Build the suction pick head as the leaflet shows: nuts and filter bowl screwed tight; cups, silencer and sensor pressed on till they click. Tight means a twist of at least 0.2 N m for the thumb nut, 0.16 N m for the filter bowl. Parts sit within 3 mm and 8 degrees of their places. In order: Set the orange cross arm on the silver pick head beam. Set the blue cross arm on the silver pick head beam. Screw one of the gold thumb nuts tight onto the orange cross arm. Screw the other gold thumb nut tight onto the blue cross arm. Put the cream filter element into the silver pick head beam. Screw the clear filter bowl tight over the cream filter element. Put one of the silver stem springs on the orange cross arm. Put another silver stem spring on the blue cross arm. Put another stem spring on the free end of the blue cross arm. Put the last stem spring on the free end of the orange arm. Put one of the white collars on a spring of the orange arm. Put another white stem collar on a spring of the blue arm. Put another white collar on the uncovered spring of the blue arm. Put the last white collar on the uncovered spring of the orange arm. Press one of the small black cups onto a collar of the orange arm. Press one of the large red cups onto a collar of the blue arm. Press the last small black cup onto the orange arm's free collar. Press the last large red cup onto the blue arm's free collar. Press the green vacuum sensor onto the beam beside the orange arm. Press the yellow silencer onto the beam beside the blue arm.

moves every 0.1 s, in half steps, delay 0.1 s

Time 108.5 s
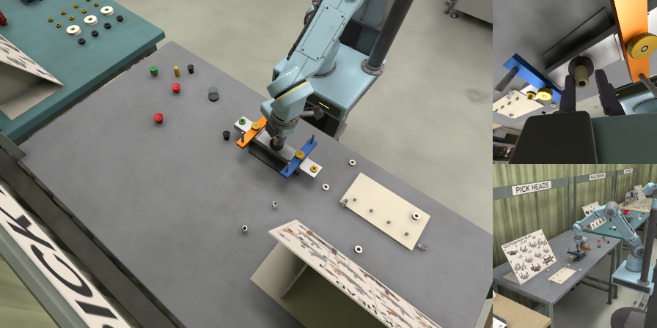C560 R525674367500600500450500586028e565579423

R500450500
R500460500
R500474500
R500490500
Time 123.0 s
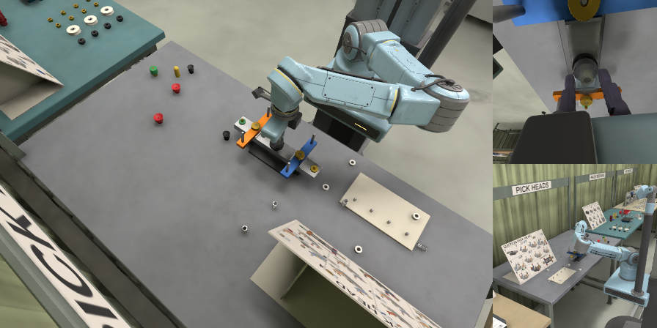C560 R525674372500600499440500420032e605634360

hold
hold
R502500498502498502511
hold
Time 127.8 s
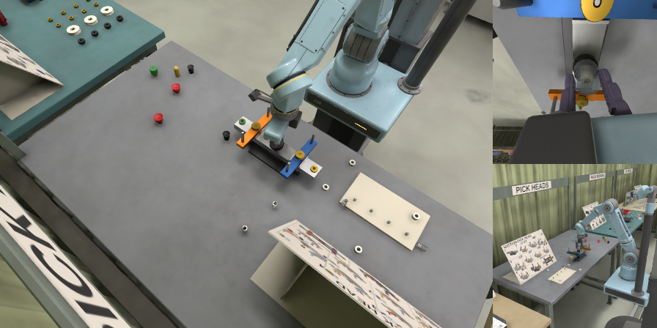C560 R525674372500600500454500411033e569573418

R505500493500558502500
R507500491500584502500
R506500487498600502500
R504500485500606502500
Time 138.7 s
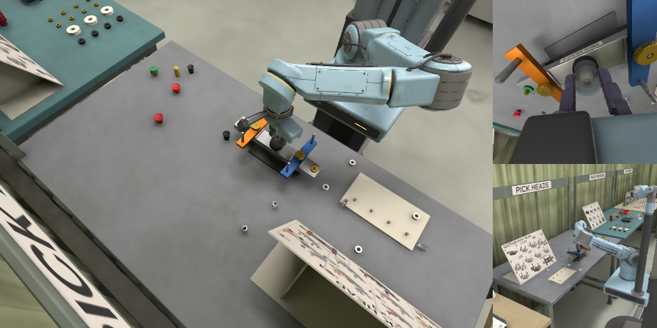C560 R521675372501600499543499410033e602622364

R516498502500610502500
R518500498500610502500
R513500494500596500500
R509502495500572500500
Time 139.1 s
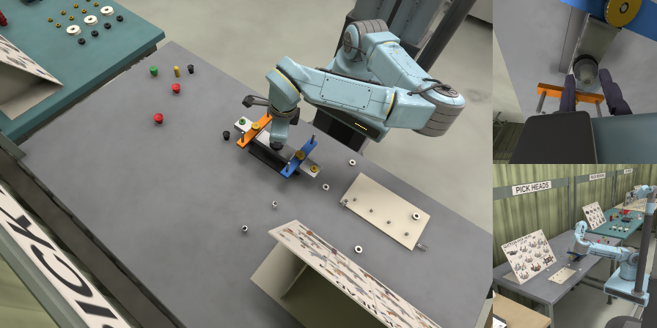C560 R524674372500600499470499405033e604635360

R507502495500550500500
R503502496500526500500
hold
hold
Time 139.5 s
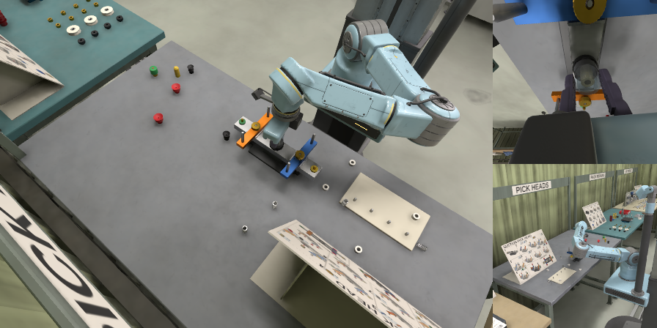C560 R525674372499600500449499414032e604640359

R502502498500518498500
R504502497500530498500
R502502498500522500500
hold
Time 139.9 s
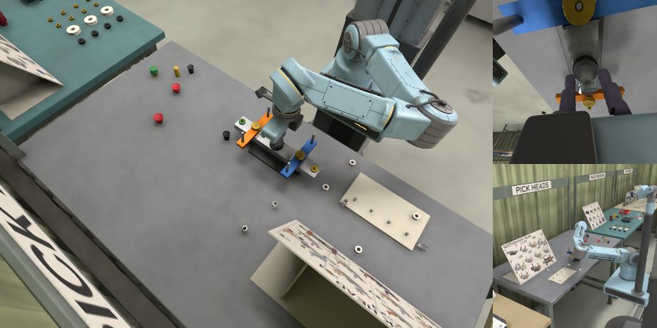C560 R526674371500600500439499421032e604642358

hold
R498502500500504500511
hold
hold
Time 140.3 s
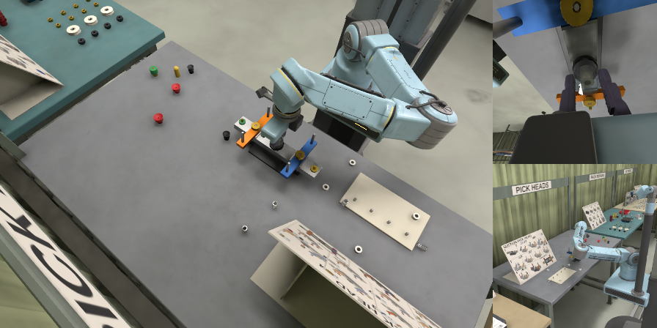C560 R526674371500600500438499421040e604642358

hold
R498502500500498500500
R499502506502484500500
R499502510502464498500
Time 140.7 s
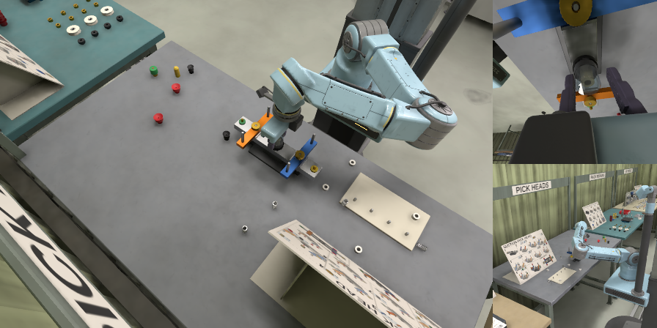C560 R526675372499600500441500419043e605641358

R493500511500442498500
R489500509500428500500
R487500506500422500500
R486500502500422500500
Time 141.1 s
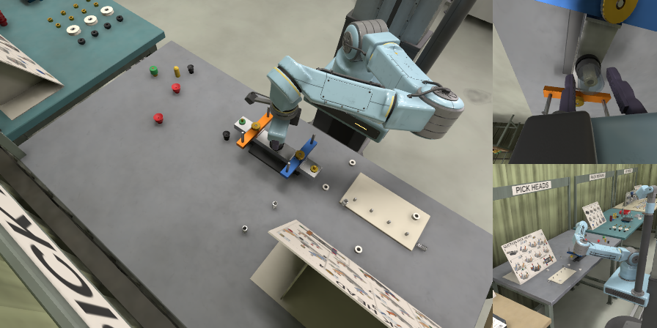C560 R524675374500600500488500401043e604632361

R487500496500436500500
R493500491502456500460
R497500492502476500460
R500500498500492500460
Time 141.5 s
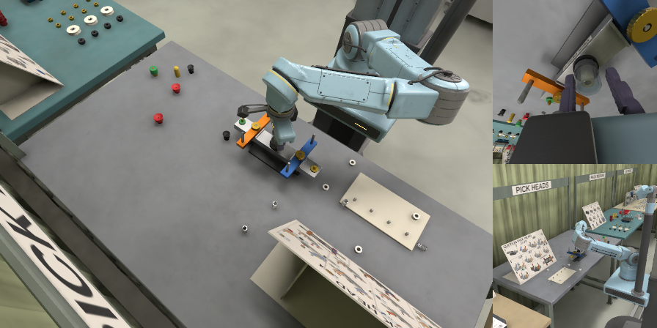C560 R522675373500600500524500403034e603625363

R500500498500498500466
hold
hold
R500500498500504500500
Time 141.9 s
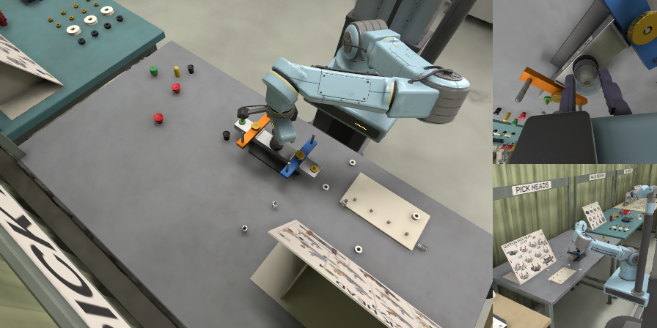C560 R522675372500600500525500403032e603625363

R502500498500516500500
R504500499500532500500e501528490
R508500499500552500500
R512500498500568502500
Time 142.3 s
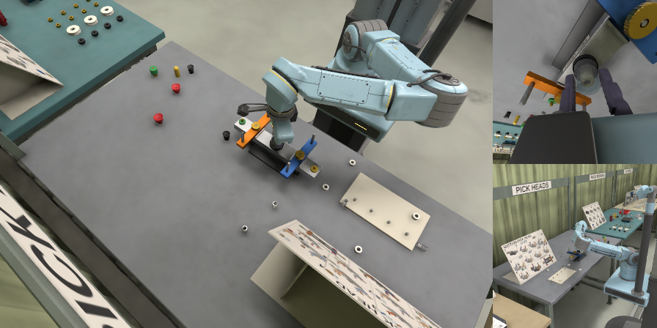C560 R523675373500600500505500400033e603629362

R512500496500574502500
R509500495500570500500
R505500495500562500500
R503500496500546500500
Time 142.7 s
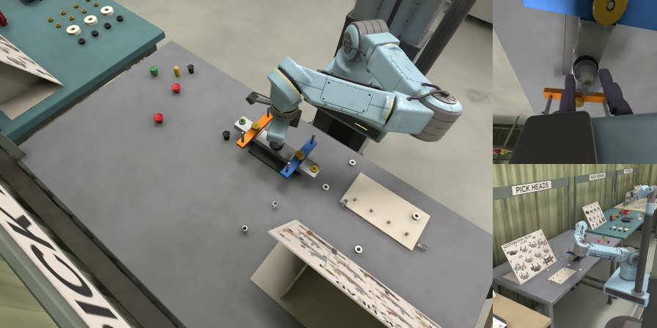C560 R525675372500600499459500409033e604638359

R503500496500528502500
hold
hold
hold
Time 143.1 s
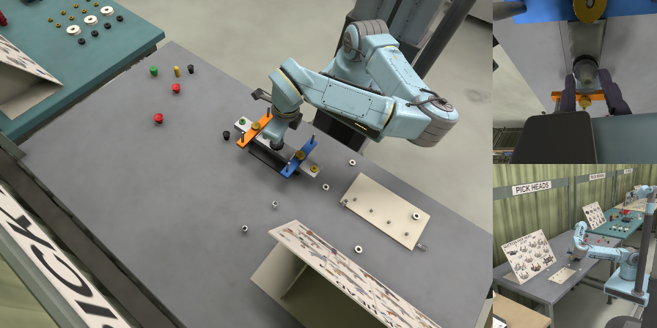C560 R525675372499600500450500414032e604640359

R502500498500518500500
R503500496500532500500
R501500496500526500500
hold
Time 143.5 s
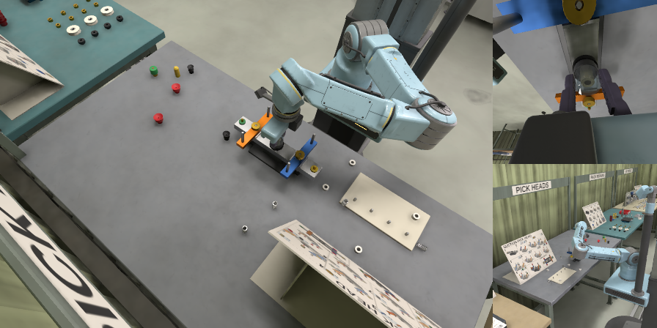C560 R525675372500600500439500420032e604642358

hold
R502500500500506500512
R504500501
hold
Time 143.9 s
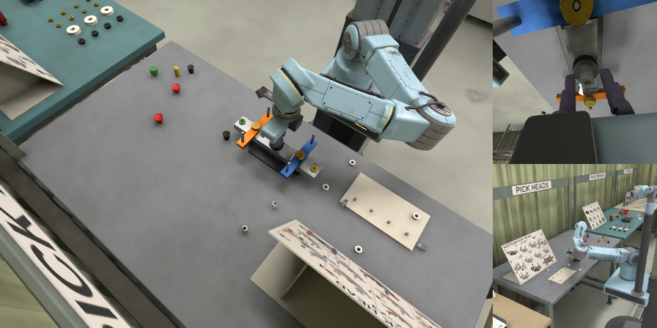C560 R526675372499600500438500422044e604643358

R500500502
hold
hold
hold
hold
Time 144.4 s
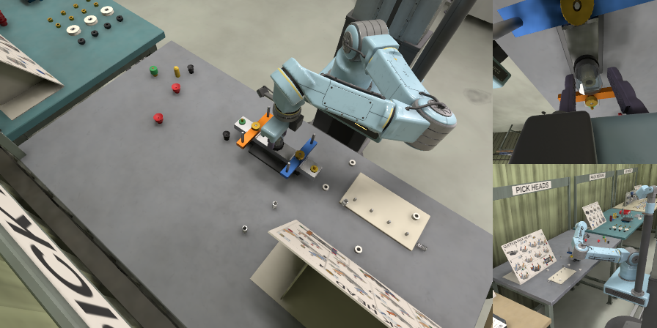C560 R526675372500600500437500422044e604643358

R500478500
R500454500
R500428498500498500500
R495418491502490500500e492450513
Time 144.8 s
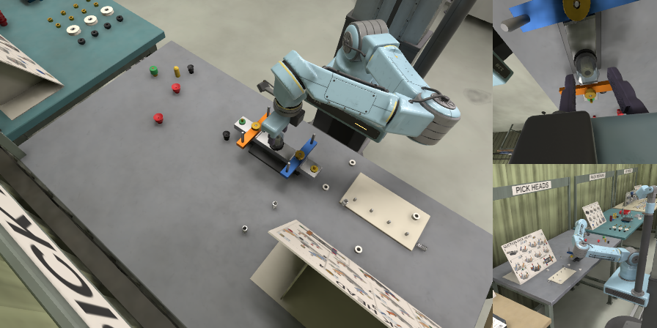C560 R526665372500600500437500422044e604635360

R484442470503468504500
R471474447505446509500
R467498430506432513500
R462508422506424513481
